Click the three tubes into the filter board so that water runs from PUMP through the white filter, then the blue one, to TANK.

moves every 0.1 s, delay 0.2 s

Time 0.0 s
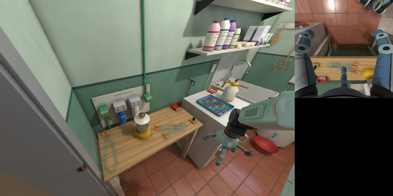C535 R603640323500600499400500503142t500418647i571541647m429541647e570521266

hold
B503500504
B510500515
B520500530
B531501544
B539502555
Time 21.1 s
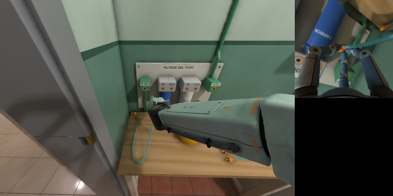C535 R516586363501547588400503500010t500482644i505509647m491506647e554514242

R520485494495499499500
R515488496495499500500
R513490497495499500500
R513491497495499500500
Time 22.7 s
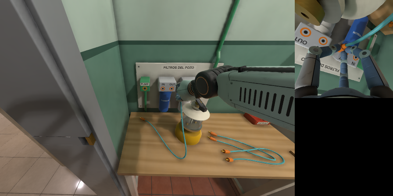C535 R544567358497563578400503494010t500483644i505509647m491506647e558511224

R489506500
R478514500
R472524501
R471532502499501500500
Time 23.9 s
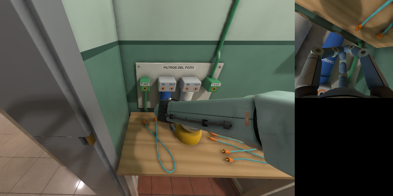C535 R523604361506568573400500508000t500492640i506503646m492502646e553515246

R498534502496506502500
R500529501497505502500
R501521500
R501515500
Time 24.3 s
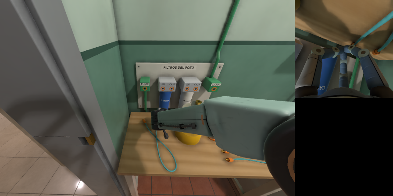C535 R522621362511573568402498519000t500493639i505503646m491505647e547520258

R500508500
hold
hold
hold
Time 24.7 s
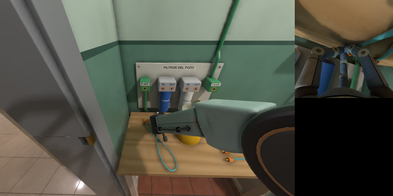C535 R522626362512573567402497520000t500493639i505503646m491505647e545523262

hold
Rt500486506i499499499
hold
Rt500486505
Rt500488503i499500499
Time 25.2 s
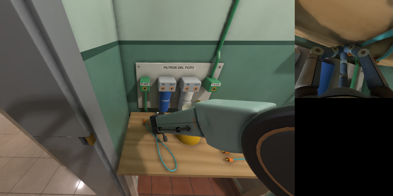C535 R522626362512573567402497520004t500486642i505502645m491505647e545523262

Rt500489502
Rt500489501
Rt500492500
hold
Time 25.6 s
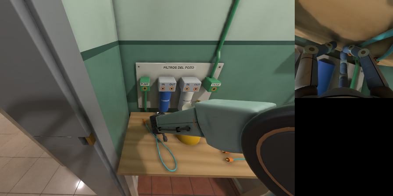C535 R522626362512573567402497520014t500471647i504502644m490505647e545523262

hold
hold
hold
R498490500
R494479500500498500500
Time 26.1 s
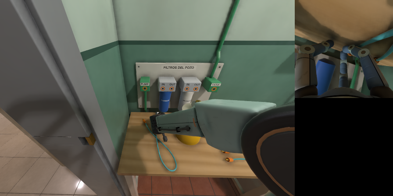C535 R522626362512573567402497520018t500464646i504502644m490505647e545523262

R488476501500495500500
R484479502500494500500
R484483502500494500500
R486487502500495500500
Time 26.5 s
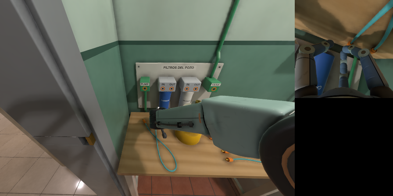C535 R518618362509573568401497516018t500464646i505502644m490505647e546521259

R492494501
hold
hold
R500500500
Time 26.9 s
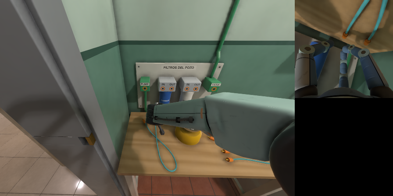C535 R513614362505573568401497510018t500464646i505502644m490505647e547520257

R500501501499500500500
R499505507493497500500
R499509512487493500500
R498513514484490500500
R497515512484490500500
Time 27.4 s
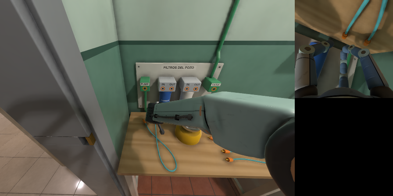C535 R513615363504576565400498509018t500464646i505502644m490505647e546521258

R497518508489493500500
R498520505
R499517502
R500512500
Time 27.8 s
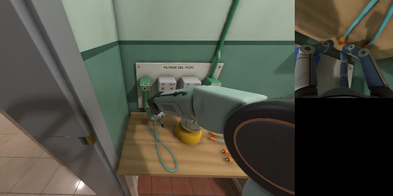C535 R512622368497588547400498497018t500464646i505502644m490505647e544526267

R500507500
hold
hold
R499501499
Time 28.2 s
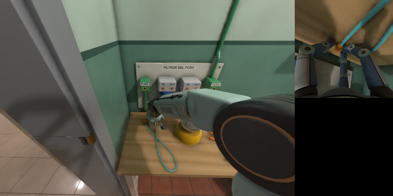C535 R512627368497588547400498496018t500465646i505502644m490505647e543528270

R499501498t500501501
R499501498
hold
R499501499t500502500
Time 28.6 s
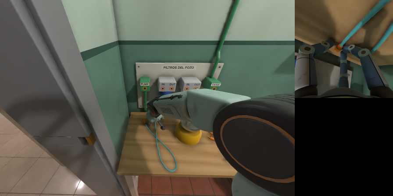C535 R512627368497588547400498496018t500464646i505502644m490505647e543528270

Rt500502499
Rt500511499
Rt500504503
Rt500502503
hold
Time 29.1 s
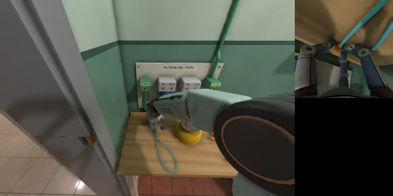C535 R511627368497588547400498496016t500468647i505502644m490505647e543528270

Rt500499501
hold
hold
hold
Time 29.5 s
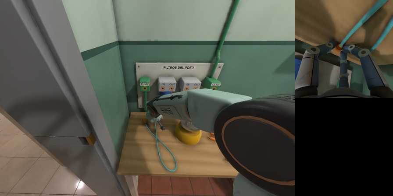C535 R511627368497588547400499496014t500471649i505502644m490505647e543527269

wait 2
Rt500492499
Rt500494498
hold
Rt500491499
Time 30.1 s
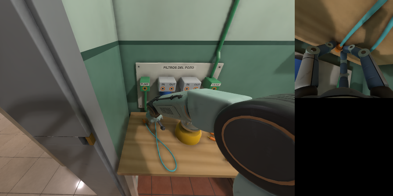C535 R511627368497588547400499496014t500470649i505502644m490505647e543527269

Rt500487501
Rt500484502
Rt500490503
Rt500497503
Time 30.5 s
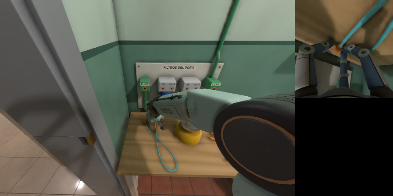C535 R511627368497588547400498496020t500462647i505502644m490505647e543528270

Rt500504503
Rt500507502
Rt500512500
Rt500515497
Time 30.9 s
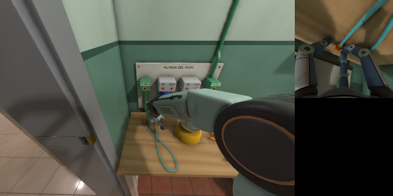C535 R511626368497588547400499496024t500456650i505502644m490505647e543527269

Rt500511498
Rt500503498
R499501500t500496498
Rt500495498
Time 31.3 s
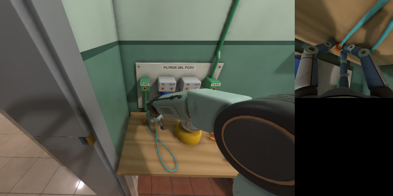C535 R511627368497588547400499496016t500468649i505502644m490505647e543528269

Rt500493499
Rt500491501
Rt500491502
Rt500494503
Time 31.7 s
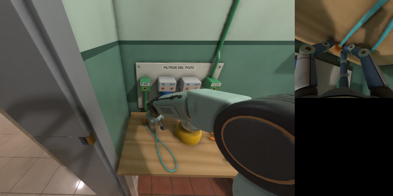C535 R511627368497588547400498496019t500463647i505502644m490505647e543528269

Rt500508501
Rt500510501
Rt500519496
Rt500515495
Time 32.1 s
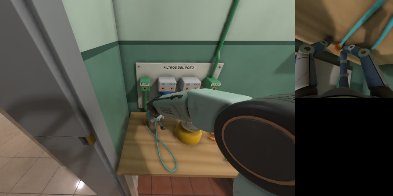C535 R511626368497588547400498496023t500458649i505502644m490505647e543527269

Rt500511496
Rt500507497
Rt500509496i498497498
Rt500511495i497495497
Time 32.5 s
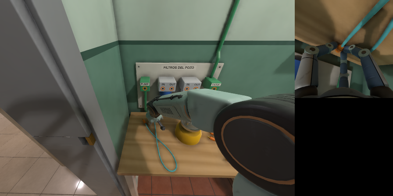C535 R511627368497588547400498496013t500474646i505504645m490505647e543528269

Rt500511495i495493496
Ri495490496m502499499
Ri496489495m503497498
hold
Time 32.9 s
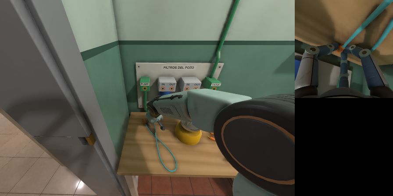C535 R511627368497588547400498496012t500477644i505505645m490506647e543528269

hold
R501485499502500500500
R502471498504500500500
R503466496510500500500
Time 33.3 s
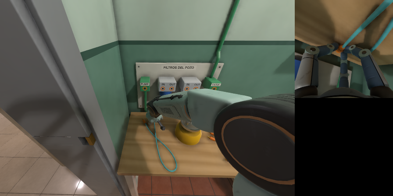C535 R511627368497588547400498496011t500477644i505505645m491506647e543528269

R504469495515500500500
R504475495516500501500
R504481495514500501500
R503485496512500500500
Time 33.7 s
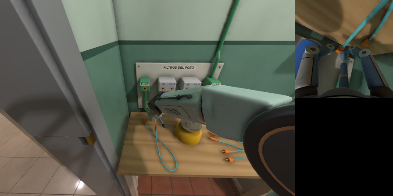C535 R513614367497581559400499496011t500477644i505505645m491506647e547522260

R503486496511501500500
R503487496510501500500
R504486496510500500500
R507483494511501500500
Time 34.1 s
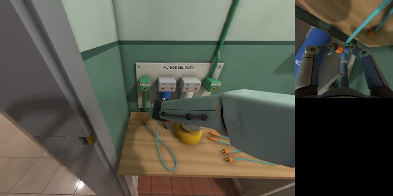C535 R514606365496568573400499496011t500477644i505505645m491506647e550518253

R509478492512501500500
R513468488511501500500
R518459485508501500500
R520462486502502500500
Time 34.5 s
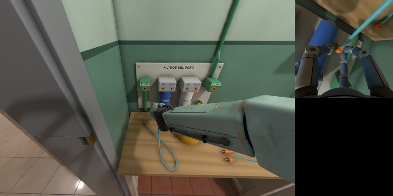C535 R517598363497555583400499497011t500477644i505505645m491506647e553516246

R517472490497502499500
R512480494495501499500
R509484496495501500500
R509486496494501500500
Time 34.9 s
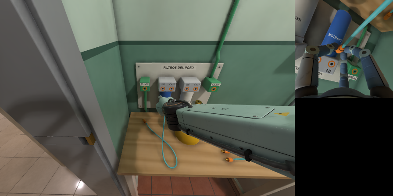C535 R525583357499551586400500499011t500477644i505505645m491506647e559512233

R510487497493501499500
R512485496492501499500
R514484497492500500500
R517483498493500500500
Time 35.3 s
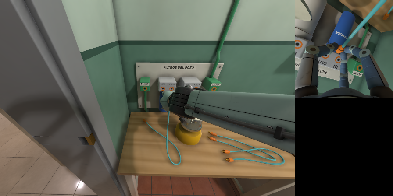C535 R529577355500559581400500500011t500477644i505505645m491506647e560512229

R520482499494501500500
R519485501
R516490504498500500500
R509495504
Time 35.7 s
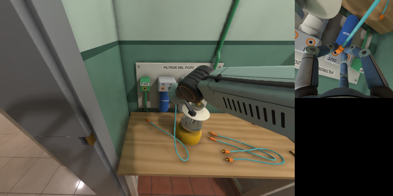C535 R536569354501567574400500501011t500477644i505505645m491505647e560511226

hold
hold
hold
hold
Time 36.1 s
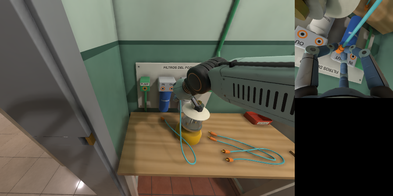C535 R540567355501568573400500501011t500477644i505505645m491505647e559511225

hold
hold
hold
hold
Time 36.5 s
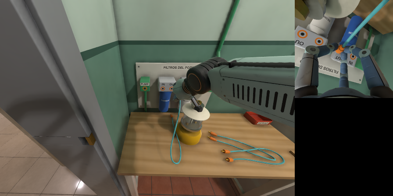C535 R540567355501568573400500501011t500477644i505505645m491505647e559511225

hold
hold
R499500499
R494497494502500500500
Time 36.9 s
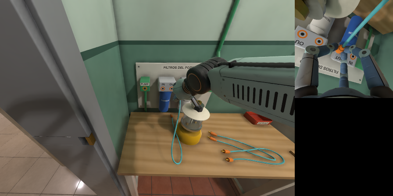C535 R540567355501568573400500501011t500477644i505505645m491505647e559511226

R488494488505500500500
R482492482508500500500
R476491479508499500500
R470489477508499500500
